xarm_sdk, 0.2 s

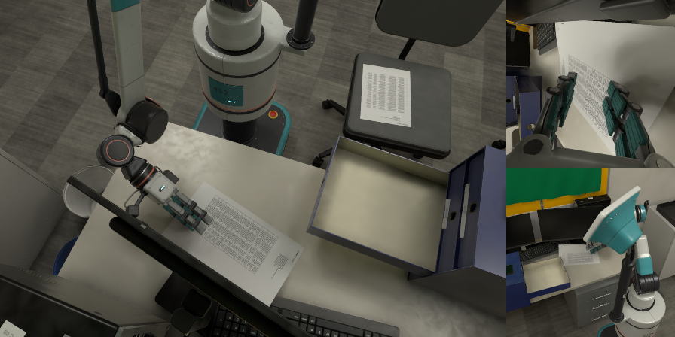R 621 106 57, 22 79 -57, -15 -55 -82, 50. Camera 791 285 865, -40 -10 -91, -31 95 3
arm.set_servo_cartesian([621.3, 106.3, 56.6, -124.9, -0.1, -15.6])
arm.set_gripper_position(357)

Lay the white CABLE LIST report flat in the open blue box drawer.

arm.set_servo_cartesian([620.9, 105.9, 40.2, -125.0, -0.1, -15.6])
